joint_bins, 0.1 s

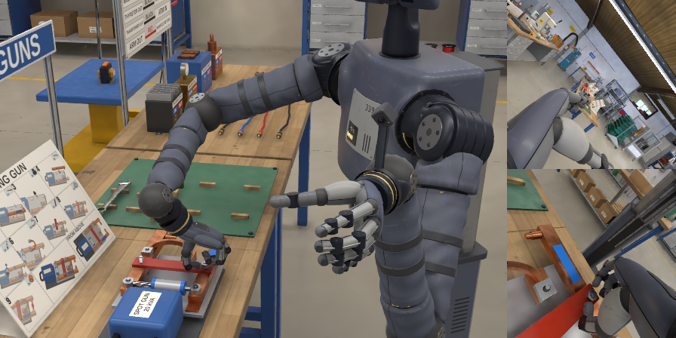R joints 69 27 -94 82 104 -95 -125, 421 -126 54, 0 1 -100, -100 -1 0, 15, tips 18 26 106, 17 68 107, 6 44 74, -10 40 66, -21 39 60. L joints 21 21 30 141 -6 -74 94, 462 489 501, 100 8 4, 8 -99 -11, 96, tips 15 12 123, 21 -106 124, 4 -106 125, -13 -107 122, -28 -104 102. Torso joints 774. Base. Camera 737 1124 872, -30 -86 -41, -95 33 -1

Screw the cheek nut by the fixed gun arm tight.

132 121 120 131 117 119 102 26 128 130 128 128 126 128 128 128 128 128 128 128 128 128 128 127 128 128 128 128 128 128 255 128 128 128 128 128 128 128 128 128 128 128 128 128 128 128 129 128 128 128
